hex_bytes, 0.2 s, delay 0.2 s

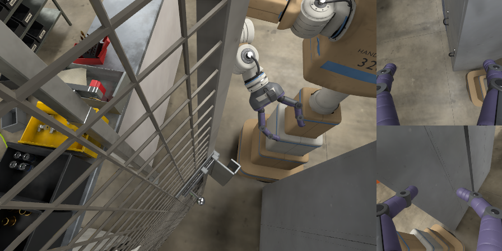R 255 556 217, 55 45 -70, -83 39 -40, 58, tips 0 -40 146, 0 34 147. L 1095 436 238, -10 78 -62, -95 10 29, 126, tips 0 75 146, 0 -74 147. Camera 1894, -4 92 39, 100 5 0

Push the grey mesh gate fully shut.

84790095265383887E9AA8007E980D80089E826800800800800800800000800800800800800800
